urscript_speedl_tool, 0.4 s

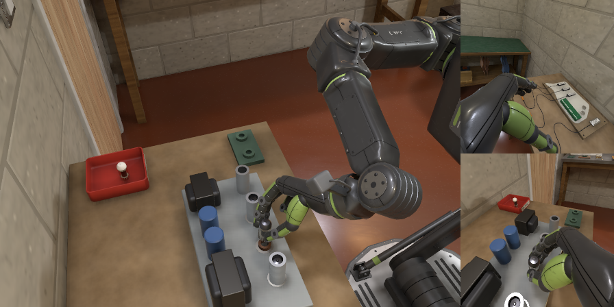R 25 580 413, -57 79 -21, -35 0 94, 14, tips 15 31 124, 24 60 125, 7 61 124, -10 43 56, -22 42 51. L 281 374 166, -76 64 -12, -10 7 99, 96, tips 15 12 123, 21 -106 124, 4 -106 125, -13 -107 122, -28 -104 102. Base. Camera 686, -4 70 72, 100 6 0

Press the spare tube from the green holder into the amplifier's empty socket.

speedl(in_tool([-0.008, -0.003, 0.010, 0.00, 0.00, 0.00]), a=5) # right
rq_move(254) # right
set_thumb([0.000, 0.000, 0.000]) # right
set_index([0.000, 0.000, 0.000]) # right
set_middle([0.000, 0.000, 0.000]) # right
set_ring([0.000, 0.000, 0.000]) # right
set_little([0.000, 0.000, 0.000]) # right
speedl(in_tool([0.000, 0.000, 0.000, 0.00, 0.00, 0.00]), a=5) # left
rq_move(0) # left
set_thumb([0.000, 0.000, 0.000]) # left
set_index([0.000, 0.000, 0.000]) # left
set_middle([0.000, 0.000, 0.000]) # left
set_ring([0.000, 0.000, 0.000]) # left
set_little([0.000, 0.000, 0.000]) # left
set_base([0.000, 0.000, 0.000])
